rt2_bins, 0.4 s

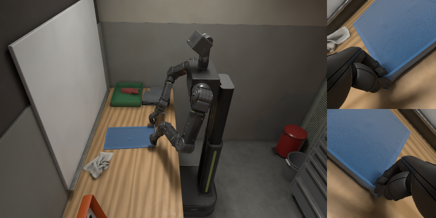R 367 -177 45, -13 5 -99, 98 13 -12, 0, tips 13 37 104, 19 42 105, 3 40 106, -11 39 102, -23 39 92. L 351 45 46, -11 -7 -99, -99 0 11, 0, tips 15 -31 105, 19 -43 106, 4 -39 105, -11 -38 102, -23 -40 92. Base. Camera 310 1260 1254, -1 -81 -59, -100 0 2

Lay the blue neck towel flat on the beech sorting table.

0 137 129 131 124 166 128 255 128 128 128 128 128 128 128 128 128 128 128 128 128 128 128 137 128 130 126 167 128 255 128 128 128 128 128 128 128 128 128 128 128 128 128 128 128 128 128 128
